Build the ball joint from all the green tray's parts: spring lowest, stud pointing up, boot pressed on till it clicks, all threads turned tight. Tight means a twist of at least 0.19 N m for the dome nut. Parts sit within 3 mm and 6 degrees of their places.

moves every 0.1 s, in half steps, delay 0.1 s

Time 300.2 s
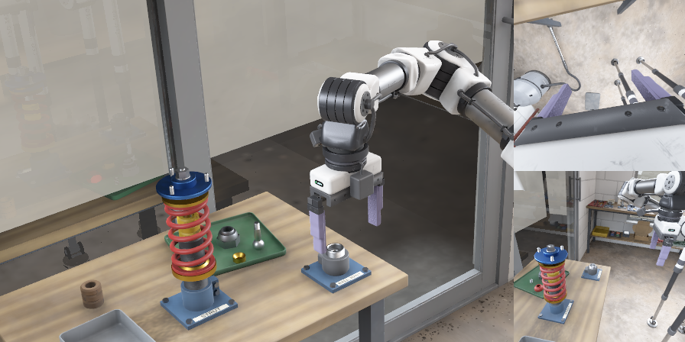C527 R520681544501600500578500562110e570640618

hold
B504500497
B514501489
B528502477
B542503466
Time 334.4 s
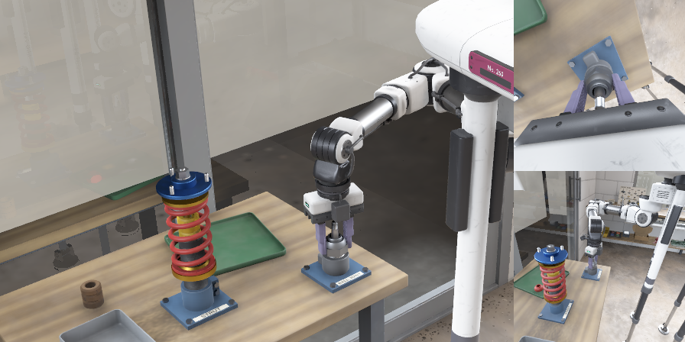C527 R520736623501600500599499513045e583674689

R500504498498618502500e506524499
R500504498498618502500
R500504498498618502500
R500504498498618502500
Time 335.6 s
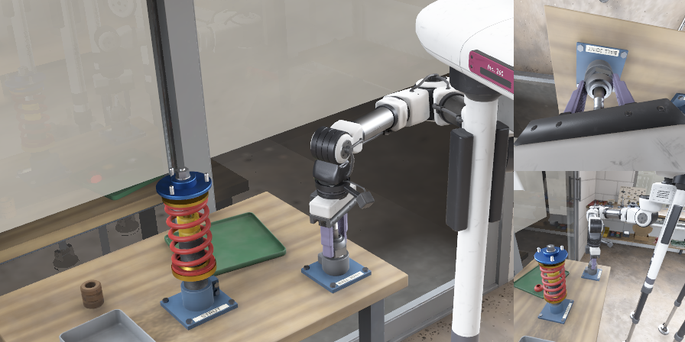C527 R520736623501600500429500430045e583684688

R500504498500618502500
R500504498500618502500
R500504498500618502500
R500504498500610502500
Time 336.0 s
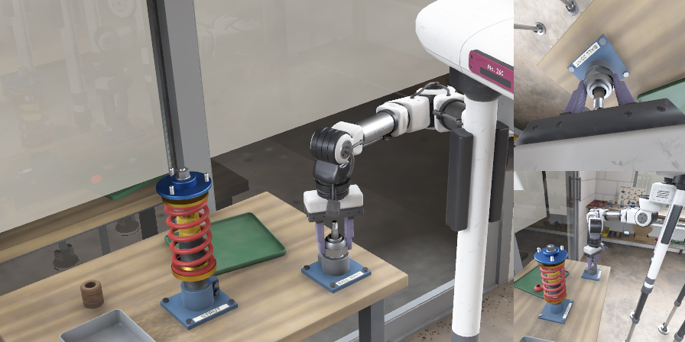C527 R520736623501600500400501495045e583688688

R500504498500572502500
hold
hold
hold
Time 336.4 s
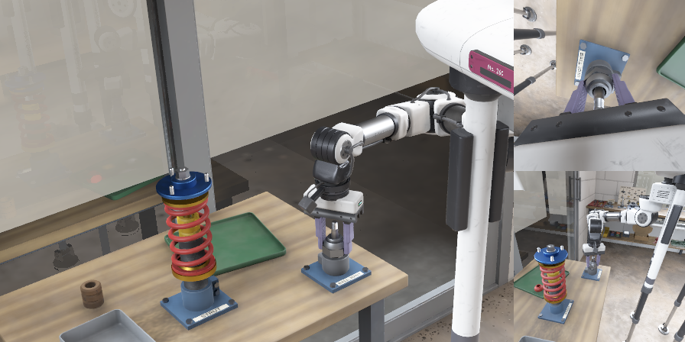C527 R520736623501600500411501546045e584690687

R500504498500500502515
hold
hold
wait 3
R500500500500476502500e504504500
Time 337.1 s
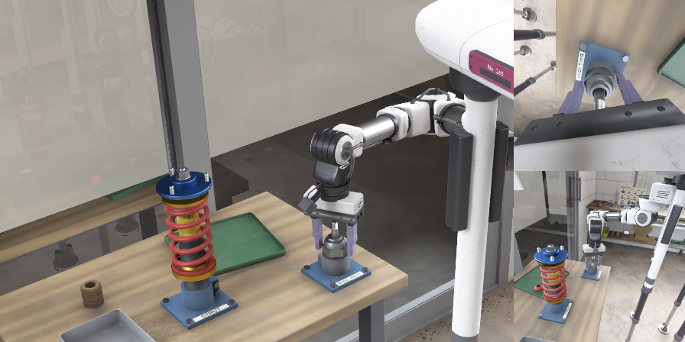C527 R520736623500600500411500545060e584691687

R500500500500434500500
R500500500502400500500
R498498500502388500500
R500498500500388500500e500480504
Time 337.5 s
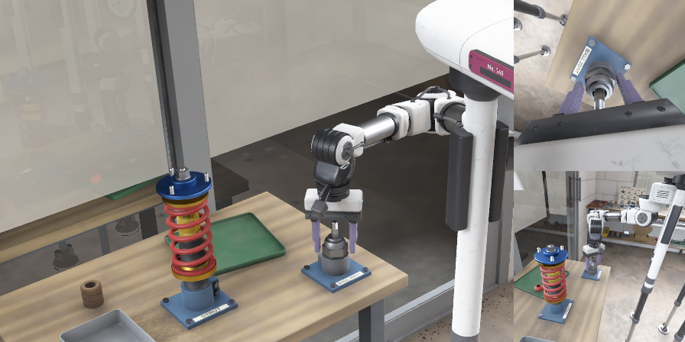C527 R520736623500600500400500497060e583687688

R500500500500388500500
R500500500500386500500
R500498500502386500500e496480502
R500500500502386500500
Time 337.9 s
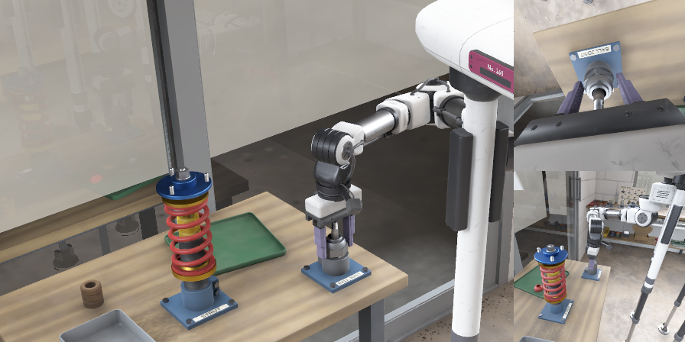C527 R520736623500600500426500433060e583684688

R500500500500388500500
R500500500500388500500
R500500502500388500500e502486502
R500500500500386500500
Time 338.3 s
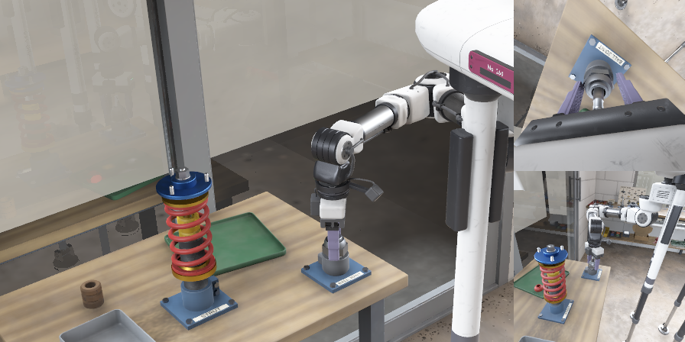C527 R520736623500600500506500400060e583679689

R500498500500386500500
R500498500502386500500e500490502
R500500500502386500500
R500500500500388500500
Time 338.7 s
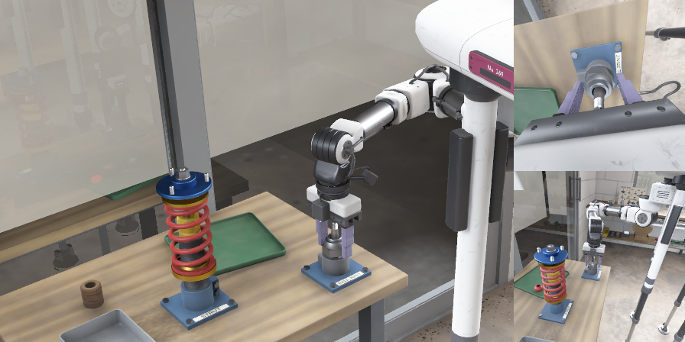C527 R520736623500600500577500436060e583677689

R500500500500388500500
R500500500500388500500e502490502
R500500500500386500500
R500500500502386500500
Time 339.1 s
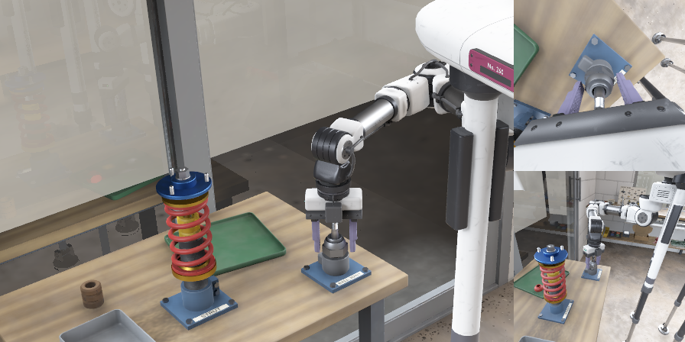C527 R520736623500600500600500500060e583674689

R500498500502386500500e496486500
R500498500500386500500
R500500500500388500500
R500498500500388500500
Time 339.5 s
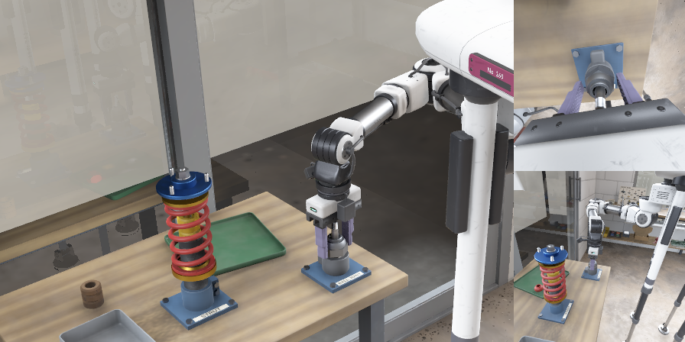C527 R520736623500600500569500573060e583672689

R500500500502386500500
R500500502502410500500
R500500500500454500500
hold
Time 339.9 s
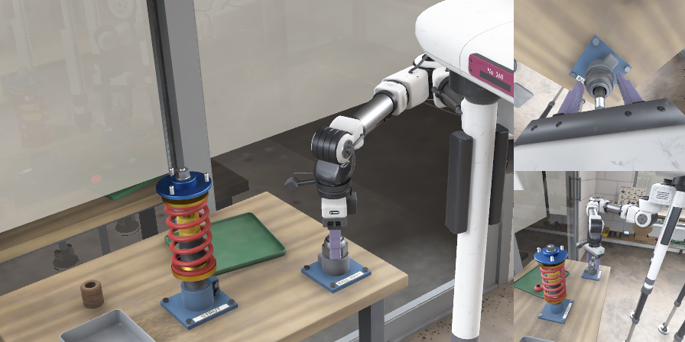C527 R520736623500600500497500600060e583669689

R500500500500500500500
R500500500500500500474
hold
hold
hold
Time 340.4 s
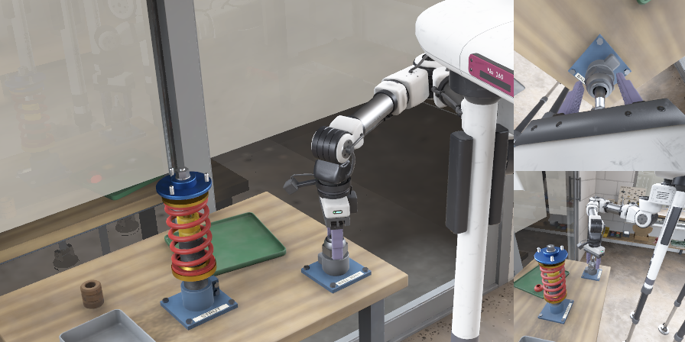C527 R520735623500600500495500600060e583669689

hold
hold
R500500498500524500500e498508502
R500500498500568500500
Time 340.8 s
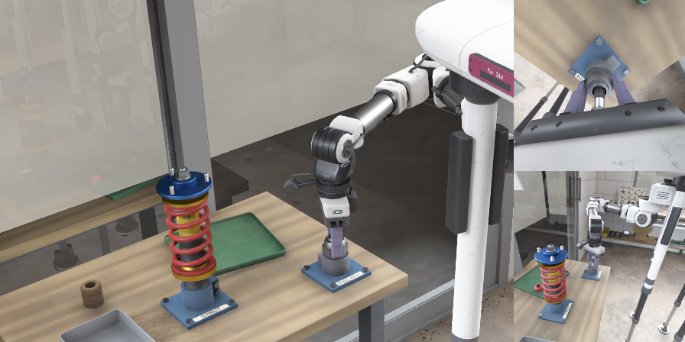C527 R520735624500600500500500600045e583670689

R500500498500600500500
R500500498498612500500
R500500498498614500500e504516502
R500500498498614500500
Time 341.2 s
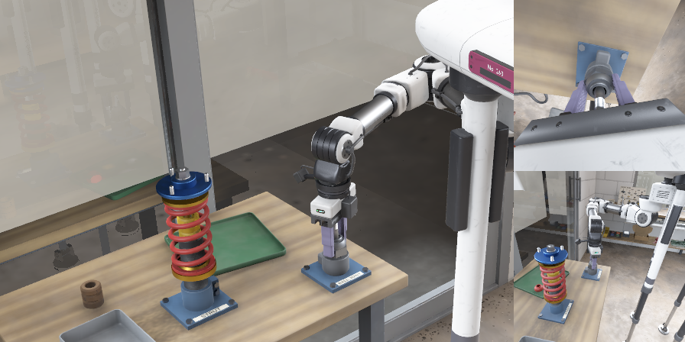C527 R520736624500600500560500580045e583670689

R500500498498614500500
R500500498498614502500
R500500498498614502500e504520500
R500500498498614502500
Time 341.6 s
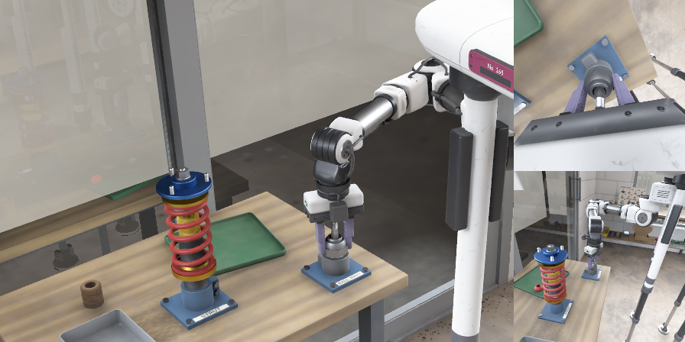C527 R520736624501600501600499502045e582674689

R500500498498614502500
R500500498498614502500
R500500498498614502500
R500500498498614504500e508524499
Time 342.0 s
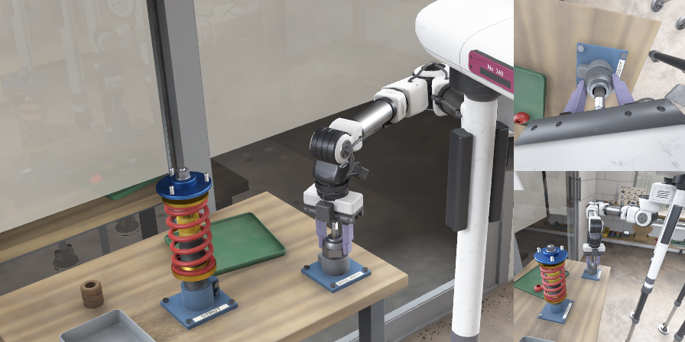C527 R520736624501600500571499429045e582676689

R500500498498616504500
R500500498498616504500
R500500498500614502500
R500500498500614502500
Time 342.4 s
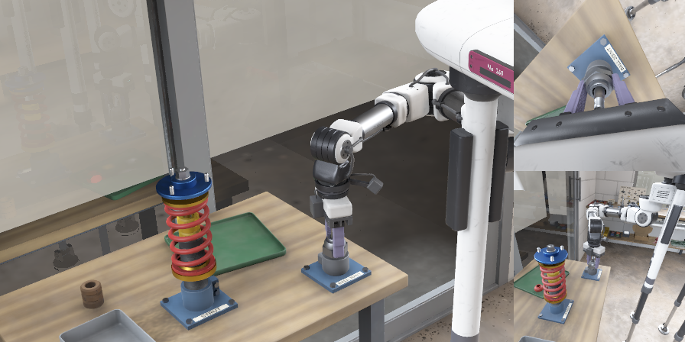C527 R520736623501600500498500400045e583680689

R500500498500614502500
R500500498500614502500e502520498
R500500498500614502500
R500500498500614502500
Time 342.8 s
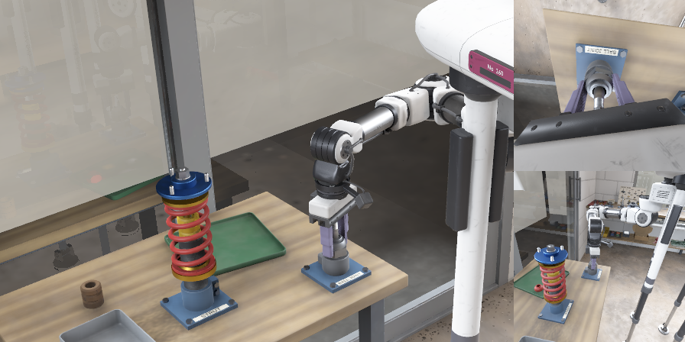C527 R520736623501600500426500432045e583683689

R500500498500614502500e502524496
R500500500500614502500
R500500500500614502500
R500500500500614502500
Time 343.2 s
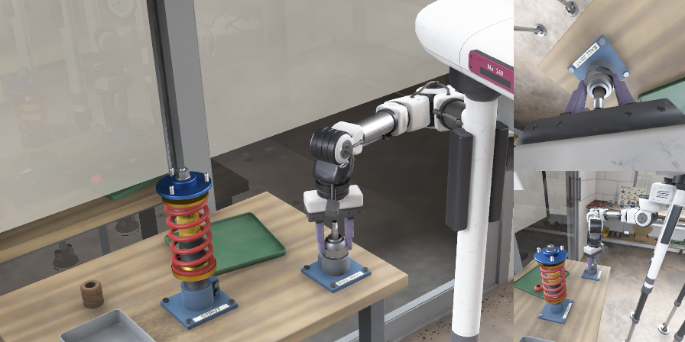C527 R520736623501600500400501506045e584688688

R500500498500590502500
R500500498500546502500
hold
hold
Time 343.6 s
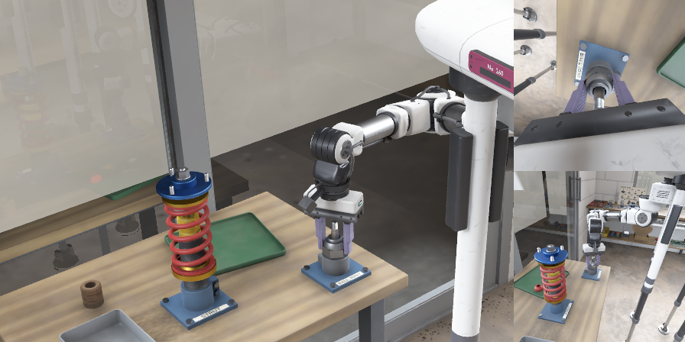C527 R520736623501600500411501545045e584689687

R500500500500500502515
hold
hold
hold
R500500500500492500500
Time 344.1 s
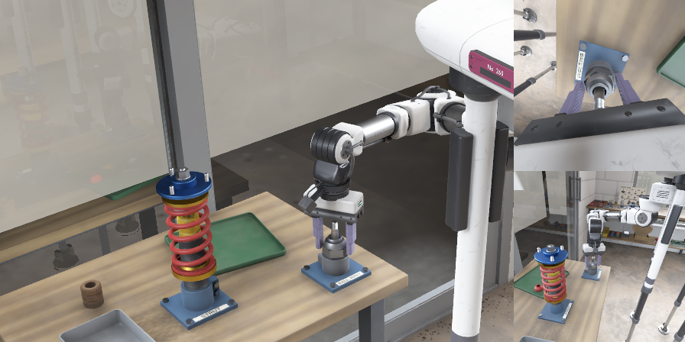C527 R520736623500600500411500546060e584689688

R500500500500456500500e500498500
R500500500502414500500
R500500500502392502500
R500500500500386500500
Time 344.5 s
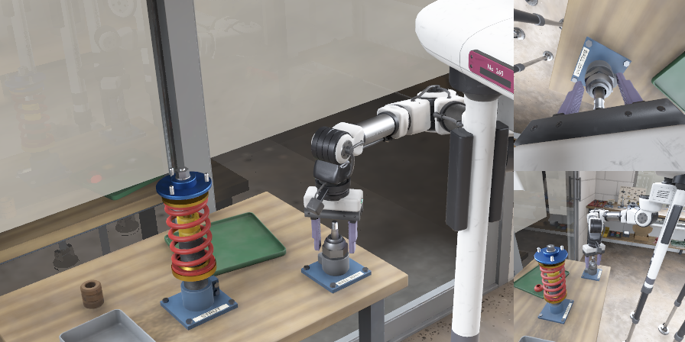C527 R520736623500600500400500507060e584687688

R500500500500386500500e502484504
R498500500502388500500
R500500500502388500500
R500500500500386500500
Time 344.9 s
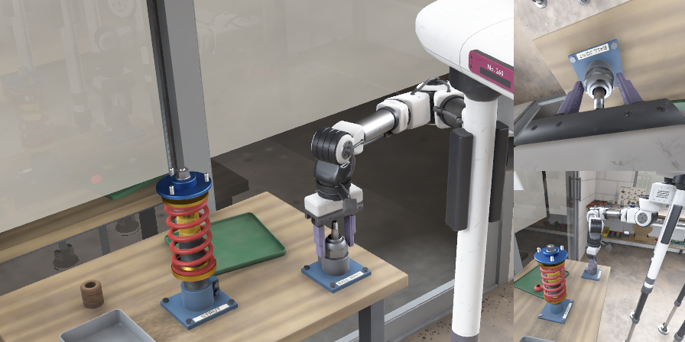C527 R520736623500600500425500433060e583683689

R500500500500386500500e502490502
R500500500500388500500
R500500500502388500500
R500500500502386500500
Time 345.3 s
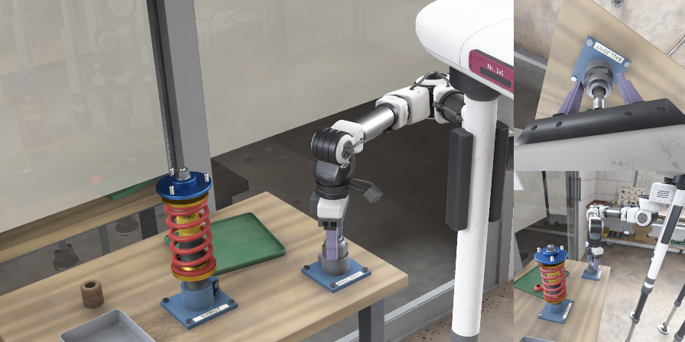C527 R520736623500600500487500401060e583681689

R500500500500386500500e500484502
R500500500500386500500
R500500500500388500500
R500498498500388500500e500492500
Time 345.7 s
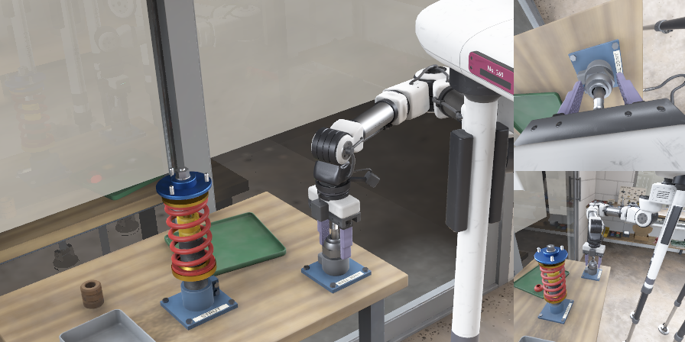C527 R520736623500600500562500422060e583677689

R500500500500386500500
R500500502502386500500
R500502500502388500500
R500500498500388500500e496490498
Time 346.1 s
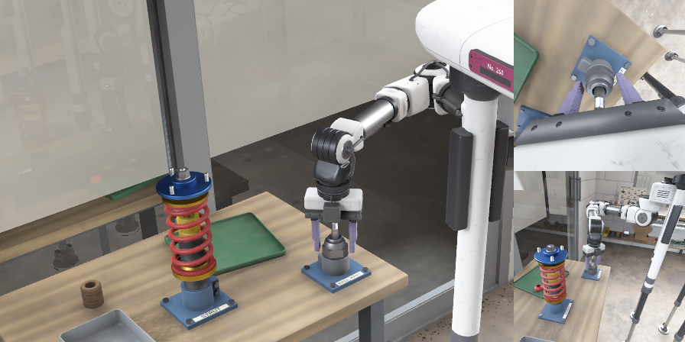C527 R520736623500600500600500491060e583674689

R500500500500386500500
R500500502500386500500
R500498500502386500500
R500500500502388500500
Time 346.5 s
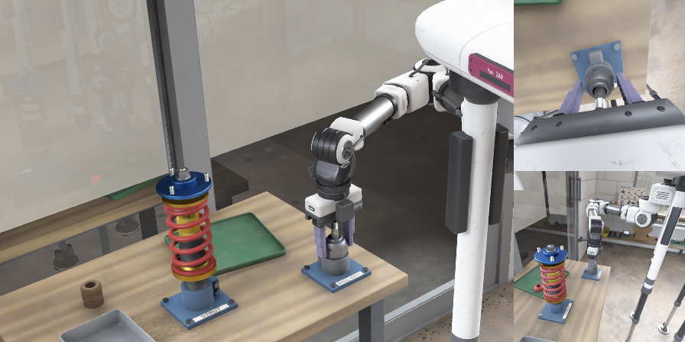C527 R520736623500600500569500573060e583671689

R500500500502388500500e498494500
R500500500500394500500
R500500500500430500500
hold
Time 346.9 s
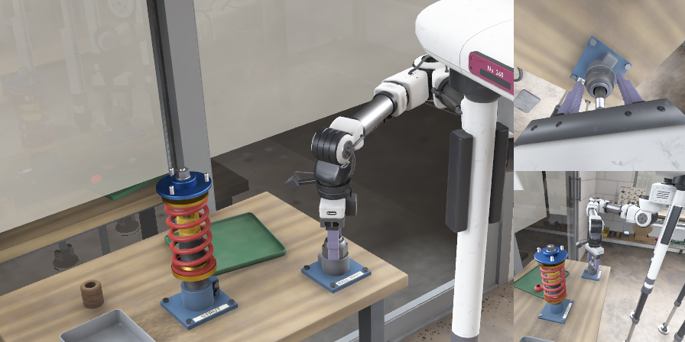C527 R520736623500600500507500600060e583670689

hold
R500500500500500500474
hold
hold
hold
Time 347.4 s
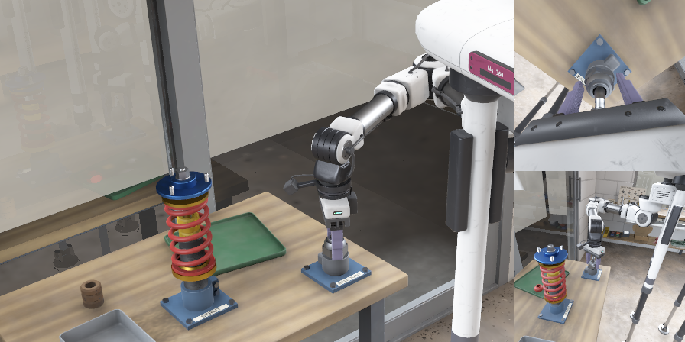C527 R520736623500600500495500600060e583669689

hold
hold
R502500498500508500500
R502500498500546500500
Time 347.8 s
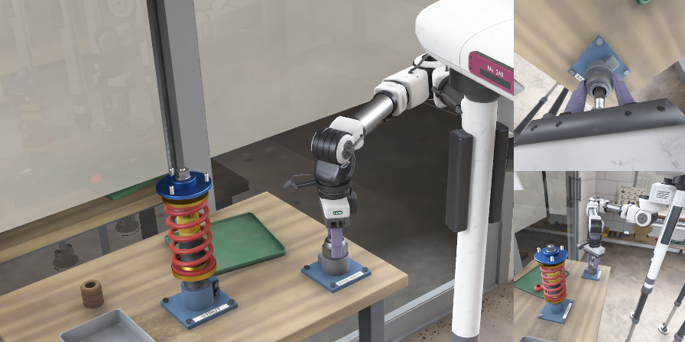C527 R520736624500600500497500600045e583669689

R500500498498586500500
R500500498498608500500e500512500
R500500498498612500500
R500500498498614500500e502520500
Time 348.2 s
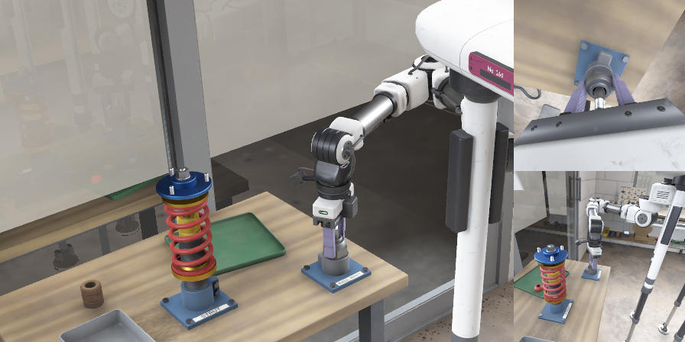C527 R520736624500600501560500580045e582671689

R500500498498614500500
R500500498498614502500
R500500498498614502500
R500500498498614502500
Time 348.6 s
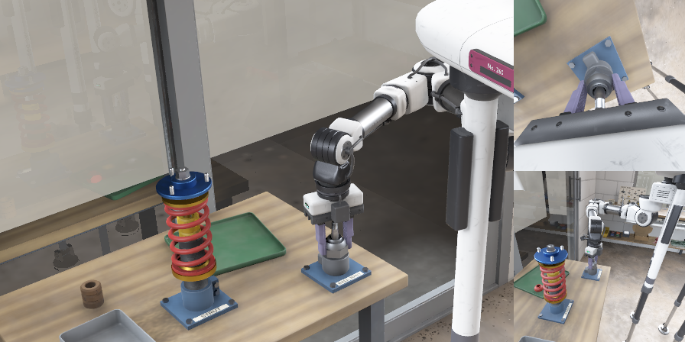C527 R520736624501600501599499512045e582673689

R500500498498614502500
R500500498498614502500e506524499
R500500498498614504500
R500500498498614504500
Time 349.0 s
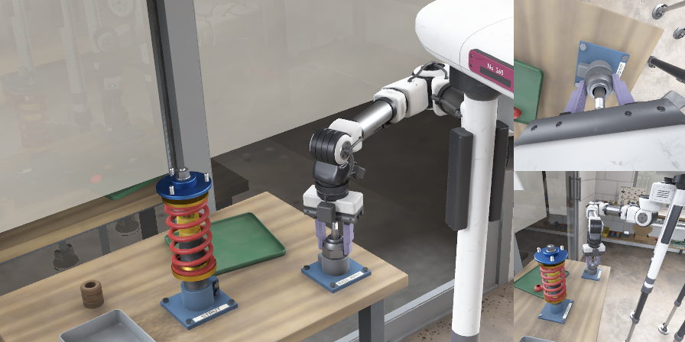C527 R520736624501600500577499437045e583677689

R500500498498614504500
R500500498498614504500
R500500498500614504500
R498500498500612502500
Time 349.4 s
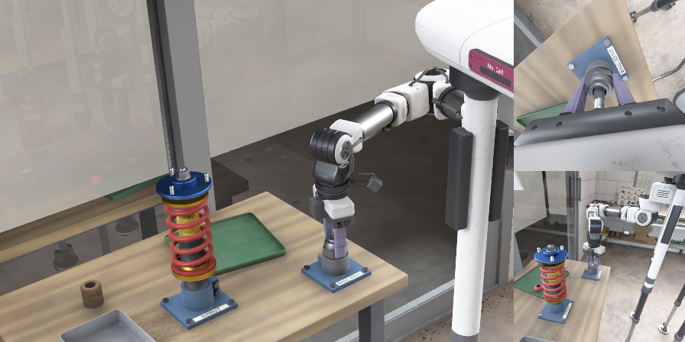C527 R520736623501600500518500402045e583678689

R498500498500612502500e502526498
R498500498500614502500
R500500498500614502500
R500500500500614502500
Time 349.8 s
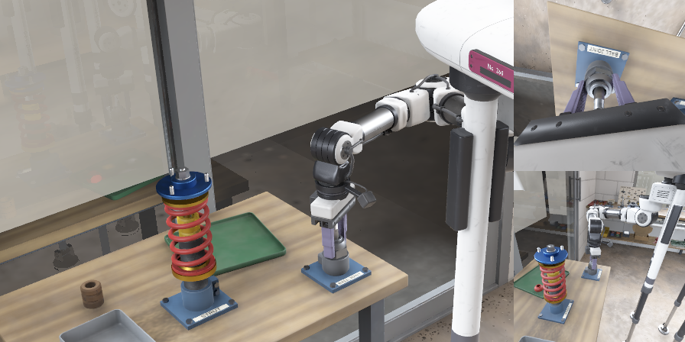C527 R520736623501600499434500425045e583683689

R500500500500614502500
R500500500500614502500
R498500500500614502500e499526494
R500500500500612502500
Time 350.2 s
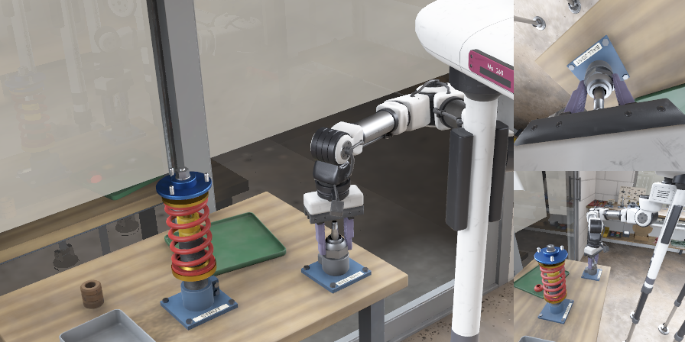C527 R520736623501600499401501486045e584686688

R500500500500606502500
R500500500500568502500
R500500500500528502500
hold
